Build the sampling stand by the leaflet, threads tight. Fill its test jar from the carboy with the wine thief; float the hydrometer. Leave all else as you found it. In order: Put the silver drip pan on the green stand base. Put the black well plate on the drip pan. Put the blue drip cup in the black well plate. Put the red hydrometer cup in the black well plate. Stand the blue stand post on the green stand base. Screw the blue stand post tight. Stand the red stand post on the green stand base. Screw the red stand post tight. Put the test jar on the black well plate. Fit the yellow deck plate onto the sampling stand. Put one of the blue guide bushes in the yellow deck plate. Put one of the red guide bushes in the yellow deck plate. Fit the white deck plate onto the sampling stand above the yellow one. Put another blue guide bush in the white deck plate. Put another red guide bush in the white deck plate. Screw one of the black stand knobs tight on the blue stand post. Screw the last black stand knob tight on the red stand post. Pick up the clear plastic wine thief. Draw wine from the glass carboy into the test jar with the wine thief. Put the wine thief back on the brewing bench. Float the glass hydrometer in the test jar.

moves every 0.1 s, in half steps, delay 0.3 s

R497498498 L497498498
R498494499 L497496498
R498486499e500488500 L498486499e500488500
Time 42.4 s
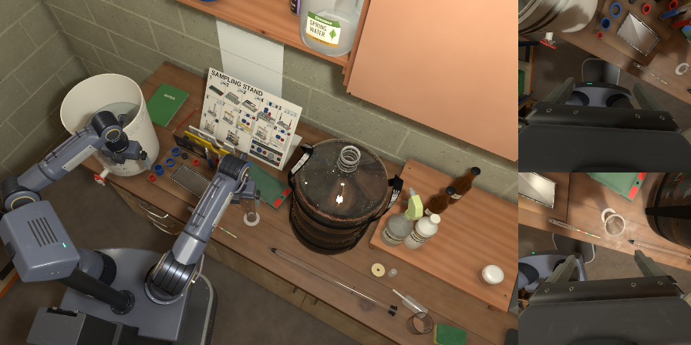C563 R475795376500600500599500484110e437750309 L383790410500600500599500484110e321750366

R498474496e498472499 L498474499e500472500
R498460496e498460499 L498460496e498460499
R497452498e500458500 L498452496e500458500
R498446499e502458501 L498446499e502458501
R498448499e502458501 L498450499e502458501
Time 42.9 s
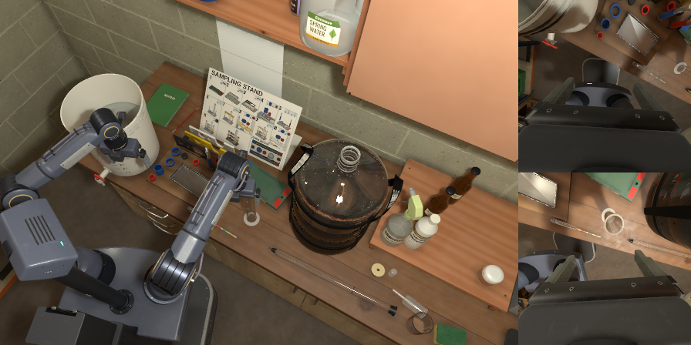C563 R475791375500600500599500484110e437747309 L383786410500600500599500484110e321747367

R497454498e500458500 L497456498e500458500
R497458498e500460500 L497460498e500460500
R498458496e500460500 L497458498e500460500
R499458497e500460500 L499458497e500460500
R498458499e500460500 L499458497e500460500
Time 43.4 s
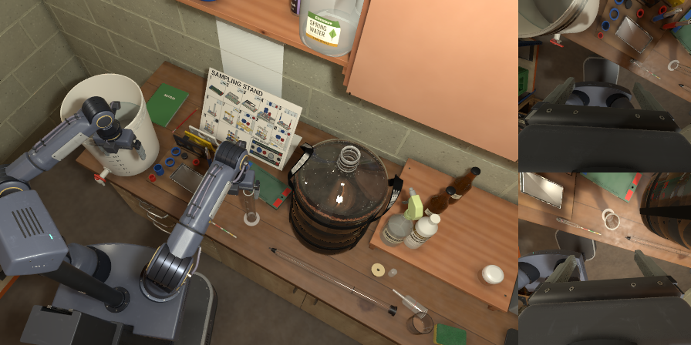C563 R475777376500600500599500484110e437736309 L383773410500600500599500484110e322736367

R497458498e500460500 L497458498e500458500
R497460498e498458499 L497460498e498458499
R498460496e498458499 L497460498e500458500
R498458499e500458500 L498458499e500458500
R497458498e500458500 L498458499e500458500
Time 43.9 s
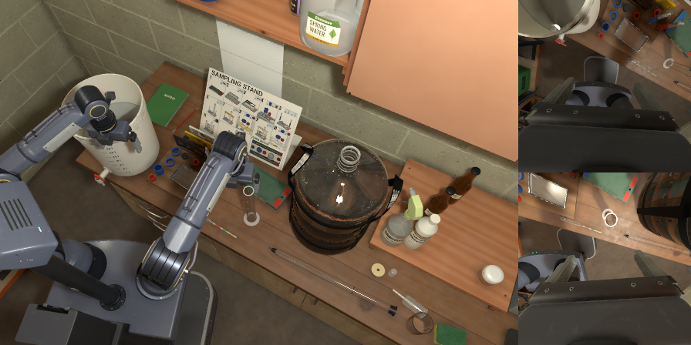C563 R475766376500600500599500484110e437725309 L383761410500600500599500484110e322725367

R497464498e499460497 L498466496e497458498
R497472498e499464497 L498474496e497462498
Re498482499 L497488498e498480499
R499496497
hold
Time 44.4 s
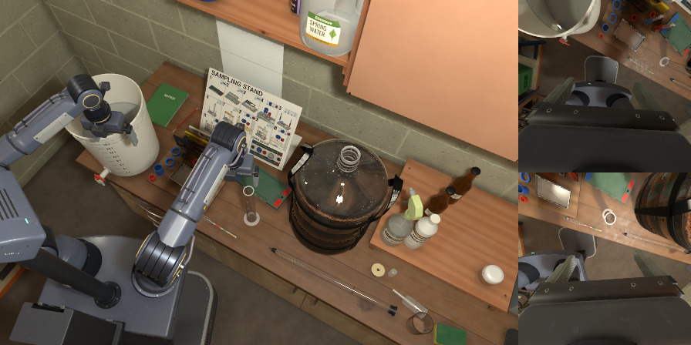C563 R475756376500600500599500484110e437713309 L383751410500600500599500484110e321713367

hold
hold
hold
B500496493
B500487480
B500476464
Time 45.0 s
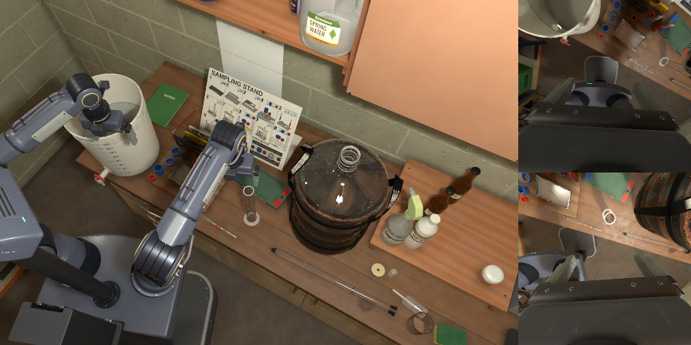C563 R475755375500600500599500484110e437711309 L383751410500600500599500484110e321711366

B500467450
B500459439
B499456434
B499456434
B499459437
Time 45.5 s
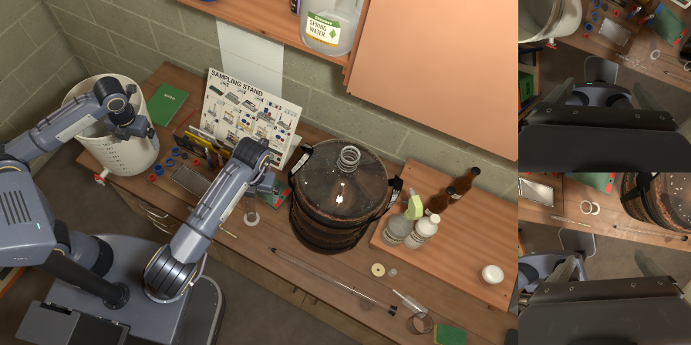C563 R492755359500600500596500472110e445711300 L406751405500600500596500472110e336711369

B499465445
B500472456
B500482472
B500492488
hold
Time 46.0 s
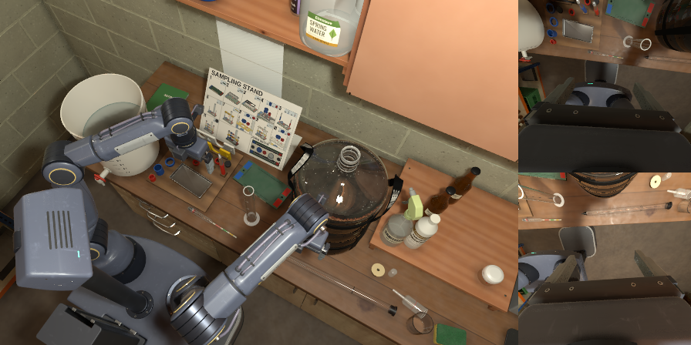C563 R520755322500600500587500451110e460711275 L446750387500600500587500451110e370710368

hold
hold
hold
hold
hold
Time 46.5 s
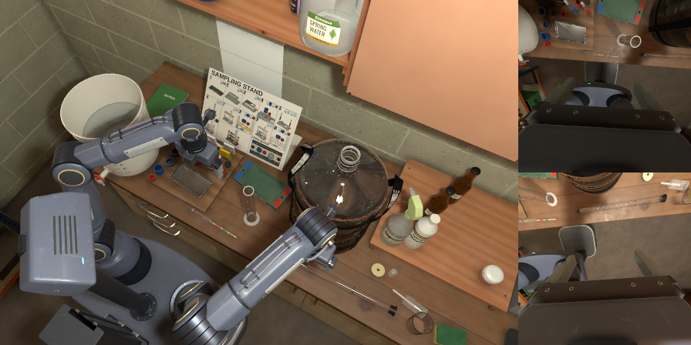C563 R522755317500600500585500448110e462711270 L451750385500600500585500448110e377710367

hold
R472510518501502498500 L478520517501502498500
R448524538504504498500 L457542534504504498500
R425532555505506496500 L437558550505504496500
R414536564505506496500 L430570558505506496500
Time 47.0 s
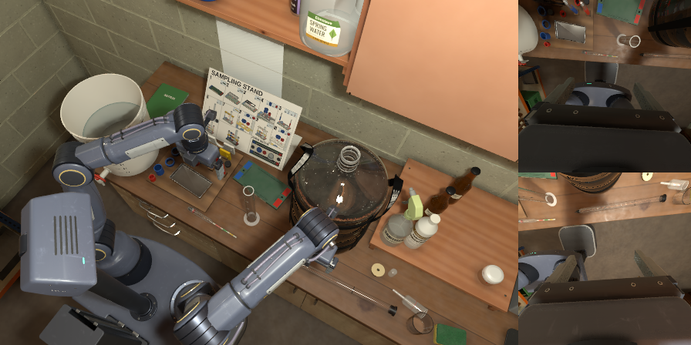C563 R523756318500600500585500447110e462711270 L451751385500600500585500448110e378711367

R413540566505506496500 L428572561505508496500
R412542568507506497500 L428574561505508496500
R412542568507506497500 L427574560506506494500
R413540566507506497500 L428574561508506495500
R413540566507506497500 L429572559507506497500
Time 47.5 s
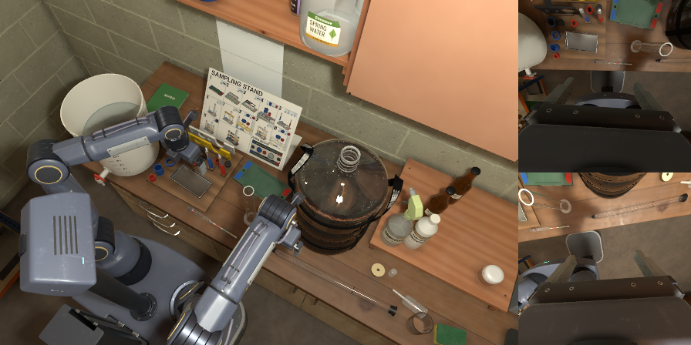C563 R502766334504600504582499443110e459712266 L435769400503600504582500443110e361710369

R414540564507506497500 L430570558507506497500
R430534555507506497500 L443558549505506496500
R446524541506504499500 L457544534504504498500
R464516527503502499500 L472530522503502499500
R478510517503502499500 L483516513
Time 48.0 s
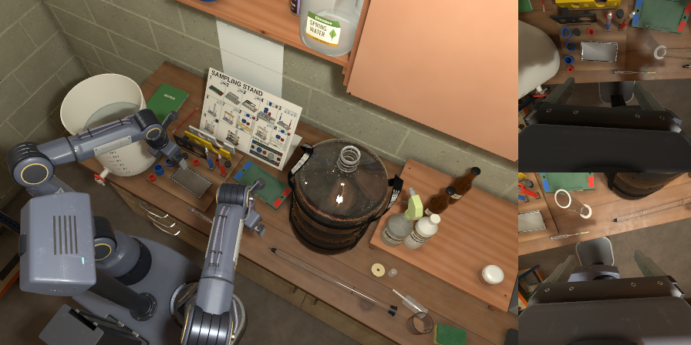C563 R479777352508599508578499438110e465712269 L416790416508599509578500438110e350710368

R487504509 L489508507
hold
R498500499 L498500499
hold
L499498497501502498500
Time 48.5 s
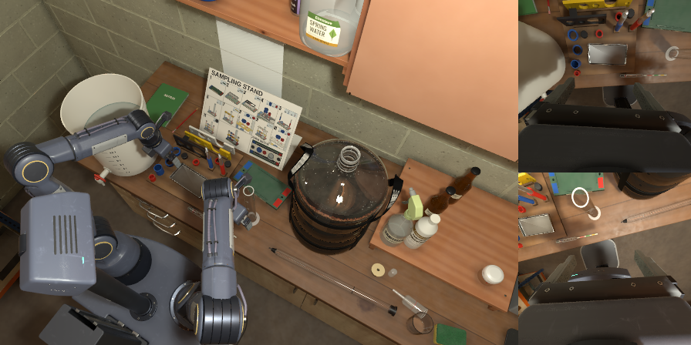C563 R472781358509599510577500436110e471711275 L410796422509599510577500437110e348711368

L499498497
hold
hold
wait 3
R498498496 L498498496
hold
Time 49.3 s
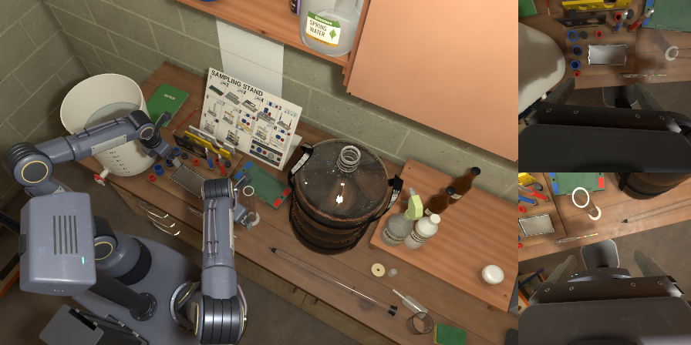C563 R472781358509599511577500436110e471711275 L410796422509599511577500436110e348711368

R498498496
L499498497
hold
L501502498500502500500
L503520502501520503500
L507544507500542504496
L510564511498562506500
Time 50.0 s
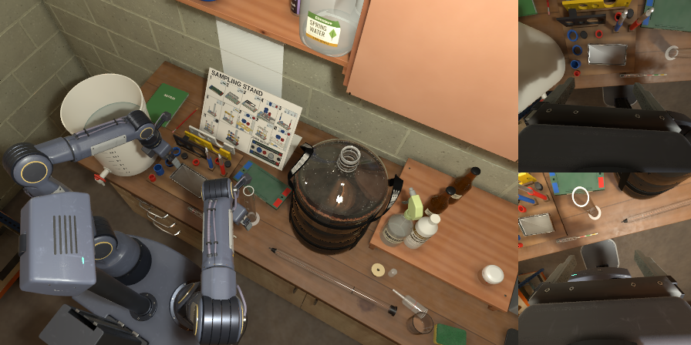C563 R472781358509599511577500436110e470711274 L410796421509599510577500436110e348711368

L512576515500574507494
L512580515500578507500
L512580515500578507497
L512580515500578507500
L512578515500578507500
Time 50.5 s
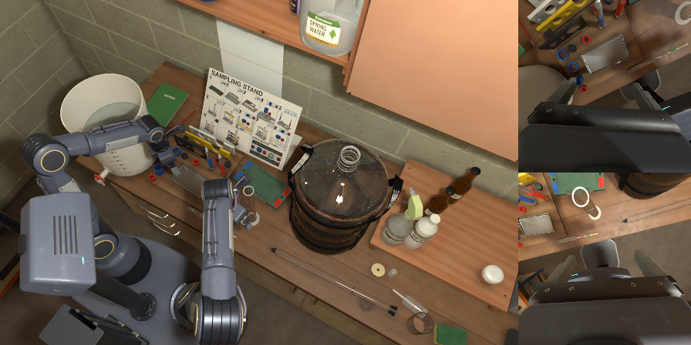C563 R472781358509599511577500436110e470711274 L413812425508600505535502406104e356712376

L512578515500578507500
L510580514500576507497
L507566511501556506500
L505550508501536503500
L502534501
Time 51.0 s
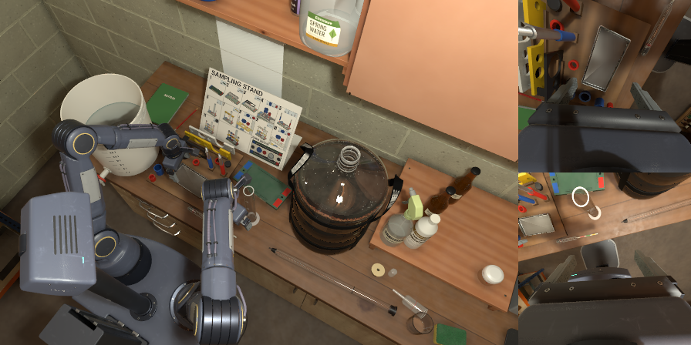C563 R472781358509599511577500436110e470711274 L416834429502600500462501408098e368721393

L501522498500504500500
L498512499
L498506499
hold
hold
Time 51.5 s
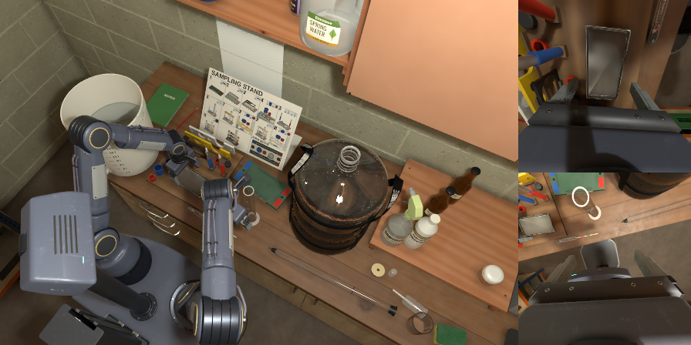C563 R472781358509599511577500436110e470711274 L417846430500600500441500419098e373728402

hold
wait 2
L500512500
L501528498
L499542497
L498548499
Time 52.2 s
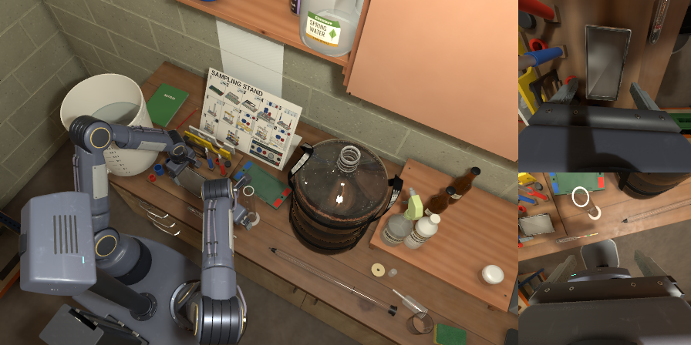C563 R472781358509599511577500436110e470711274 L417846431500600500441500419098e374729402

L498540499
L498528499502500501460
L499514497502500501460
L499504497501500498460
L498498499500500500460
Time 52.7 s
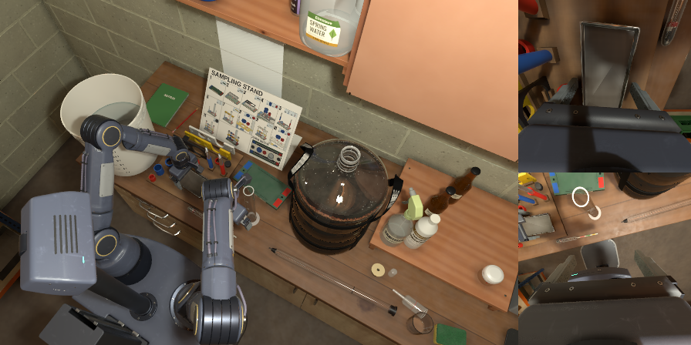C563 R472781358509599511577500436110e470711274 L417858431500600500441500419098e378734407

L498498499500500500460
L500498500500500500490
L498498499500500500490
L499498497500500500490
hold
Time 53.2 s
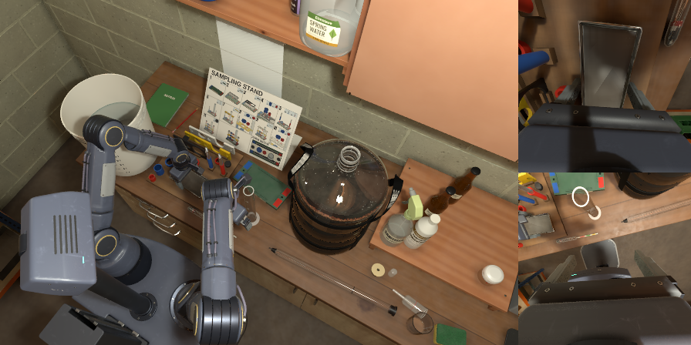C563 R472781358509599511577500436110e470711274 L418859431500600500441500419086e380735407

hold
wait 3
L501466498
L506430499
L518404497
L528392497500502500500
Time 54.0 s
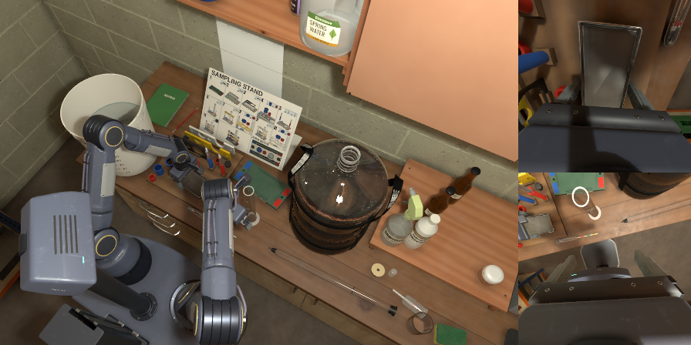C563 R472781358509599511577500436110e470711274 L417858430499600500441500419085e380735407

L535388496
L537388497500502500500
L540388497
L544396494
L555414495500502500500
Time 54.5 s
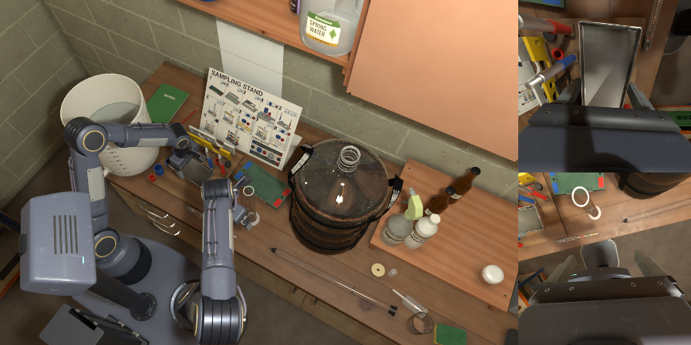C563 R472781358509599511577500436110e470711274 L424831430500600500440500420085e373725398

L571436495
L591462494
L607482492500502500500
L612494491
L617498491501502498500
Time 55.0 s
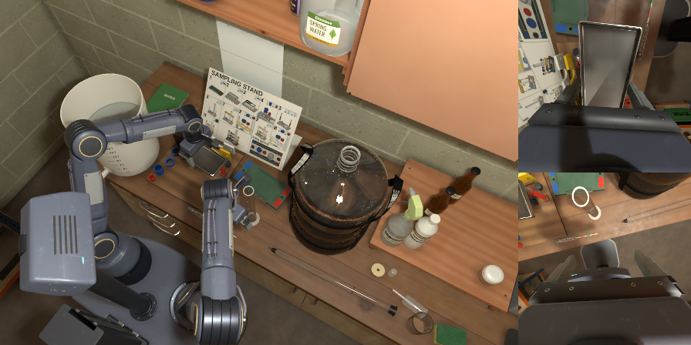C563 R472781358509599511577500436110e470711274 L440808429499600500439500420085e375721392

L607510492
L597526493
L574550495501502498500
L557574496
L546596498
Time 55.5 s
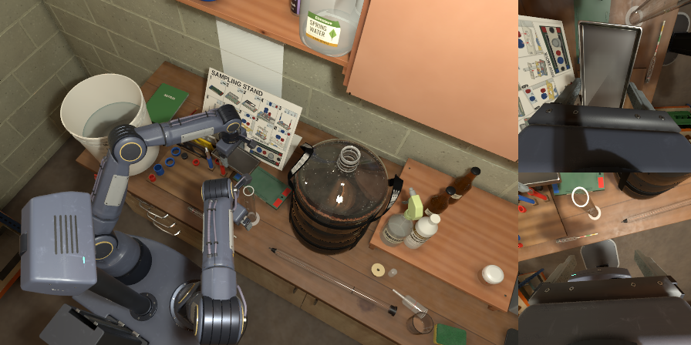C563 R472781358509599511577500436110e470711274 L471809427499600500438499421085e399733395

L537606497501502498500
L534610498
L532606499
L524590499
L517564499499502497500
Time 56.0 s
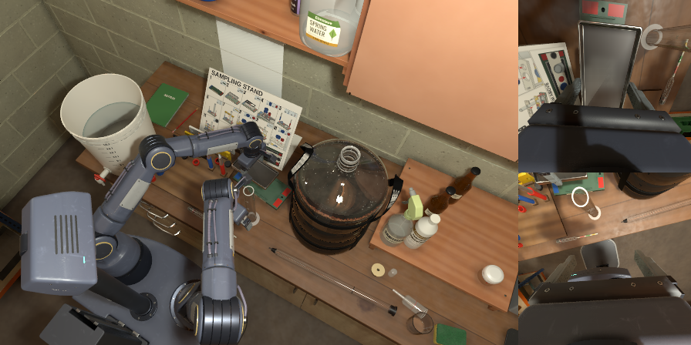C563 R472781358509599511577500436110e470711274 L486833426499600500437500422085e416749397

L507542500
L500526500
L497512501
L497504501
L497500498
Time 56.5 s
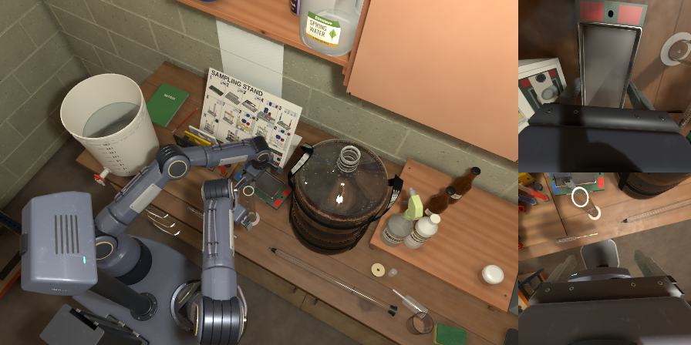C563 R472781358509599511577500436110e470711274 L492852426500600500436500423085e424764398

hold
hold
hold
hold
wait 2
L497496501
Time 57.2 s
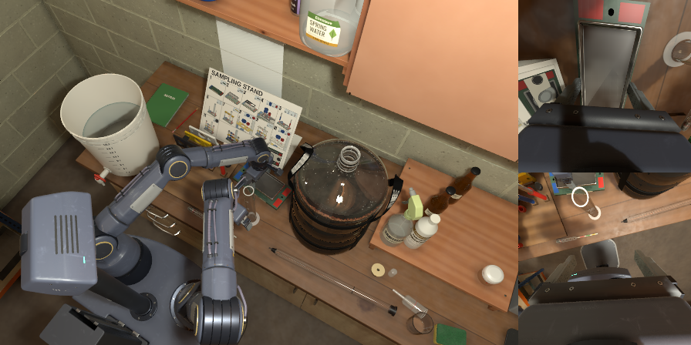C563 R472781358509599511577500436110e470711274 L492854426500600500436500423085e424766398

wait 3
L497504498
L496510500500498500500
L496512500
L498510499
L498508499
L498506499
hold
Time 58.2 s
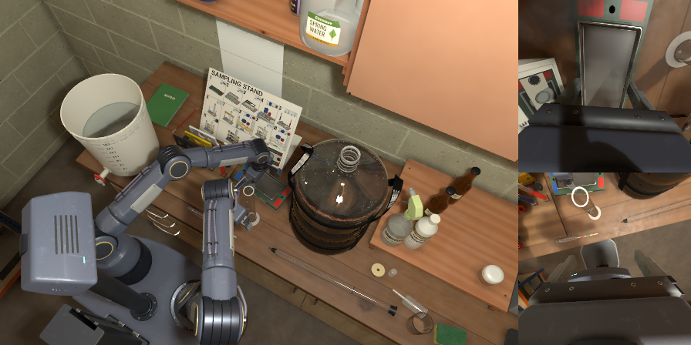C563 R472781358509599511577500436110e470711274 L491856426500600500437500423085e424767398

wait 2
L498500499
L498498499
L499498497
hold
L500500496
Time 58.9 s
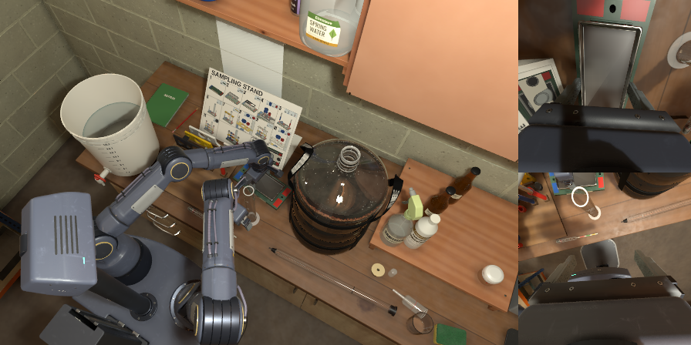C563 R472781358509599511577500436110e470711274 L491857426499600501437500422085e425767398

hold
L499502497
hold
hold
hold
L497500501502500501513
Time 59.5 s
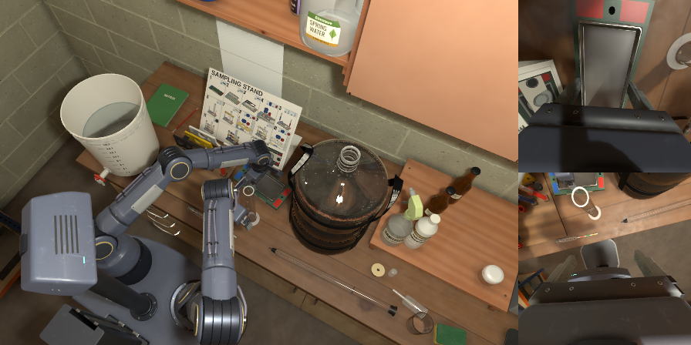C563 R472781358509599511577500436110e470711274 L492857425500600500437500423085e425767398

hold
hold
hold
hold
hold
L489476498500500500497
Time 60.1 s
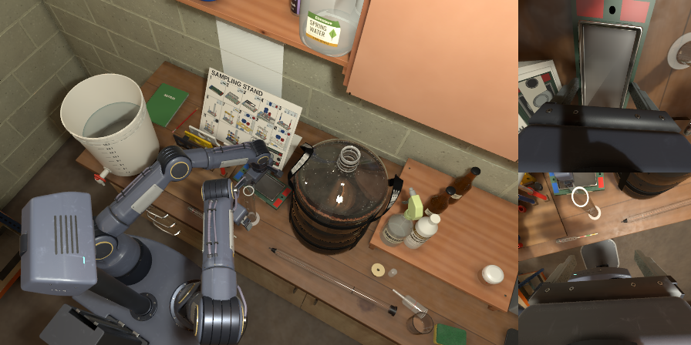C563 R472781358509599511577500436110e470711274 L492857426500600500437500423098e425768398

L477438499
L453422503500498500500
L420434506500496500491
L400448515500494500482
L397450525499494502500
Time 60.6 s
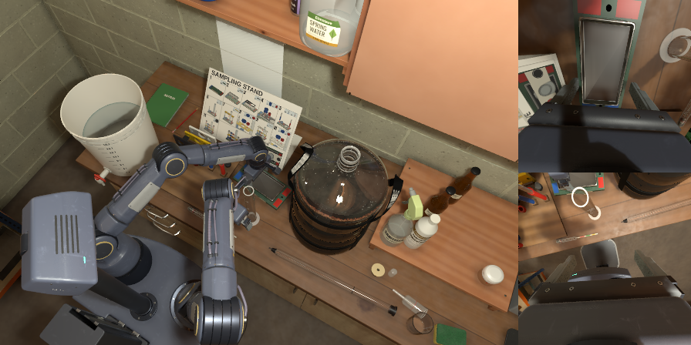C563 R472781358509599511577500436110e470711274 L489849426500600500437500423095e422762398

L401450532499496502490
L404448539499496502500
L406446544500494500491
L410446545500494500500
L410446545499496502491
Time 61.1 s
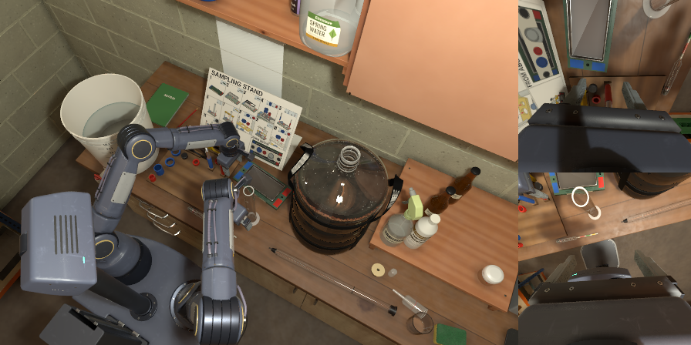C563 R472781358509599511577500436110e470711274 L463834432500600501440500420067e402741402

L409448547499496502500
L413460547500494500491
L422482548500494500500
L431512553499494502491
L439542559501494503500
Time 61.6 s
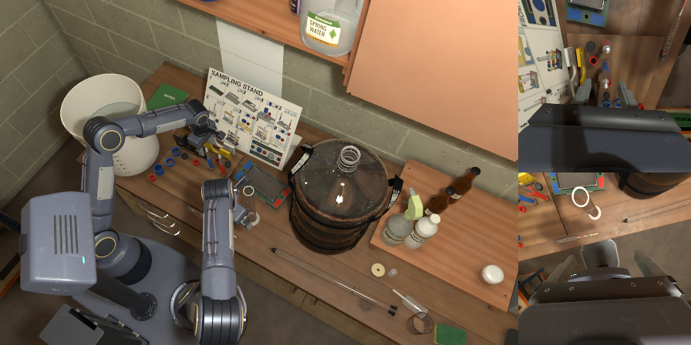C563 R472781358509599511577500436110e470711274 L438820446500600500444500417042e382731402

L451556554502496501495
L465552544
L477540528500498500500
L491526511
L497518501
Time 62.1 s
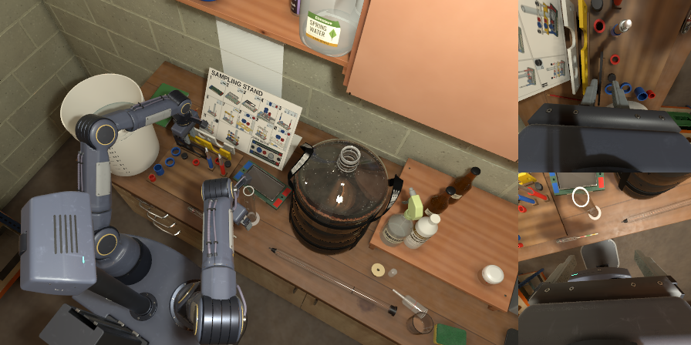C563 R472781358509599511577500436110e470711274 L422828460499600500448500414026e375734407

L499510497
hold
hold
hold
hold
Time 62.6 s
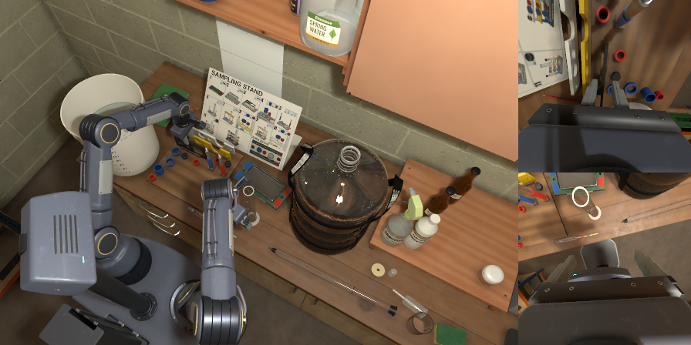C563 R472781358509599511577500436110e470711274 L420834463499600500449500414026e375738411

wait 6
L501512498
L501526498
L500538500
L500544500501500498500e512518510
L498538499
L499526497500500500474
